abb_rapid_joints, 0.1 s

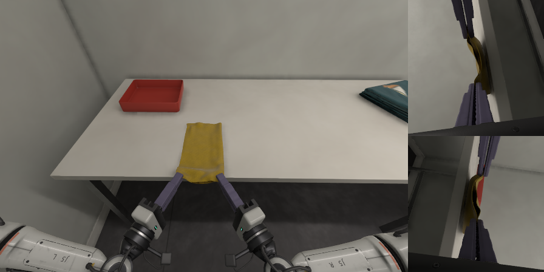R joints 43 42 -112 119 -66 -72 -157, 421 -53 840, 90 43 -4, 4 0 100, 3. L joints 51 45 -122 119 -66 -76 -151, 424 83 840, 91 -42 -4, -4 0 -100, 3. Torso joints 334. Base. Head 0 45. Camera 151 0 1306, 71 0 -71, 0 -100 0
T_ROB_R: MoveAbsJ [42.8,42.3,-111.7,118.5,-66.2,-71.8,-157.5], vmax, fine, tool0;
T_ROB_R: g_MoveTo 2.6;
T_ROB_L: MoveAbsJ [51.2,44.6,-121.6,119.5,-65.6,-75.8,-151.2], vmax, fine, tool0;
T_ROB_L: g_MoveTo 2.5;
Set_torso [334.5];
Set_base [0.0,0.0,0.0];
Set_head [0.1,45.1];

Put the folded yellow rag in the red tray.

T_ROB_R: MoveAbsJ [44.2,43.5,-110.6,122.1,-64.0,-71.4,-160.0], vmax, fine, tool0;
T_ROB_R: g_MoveTo 0.4;
T_ROB_L: MoveAbsJ [52.9,46.1,-120.8,122.9,-64.0,-75.0,-153.3], vmax, fine, tool0;
T_ROB_L: g_MoveTo 0.0;
Set_base [0.1,0.0,0.0];
Set_head [0.0,45.0];
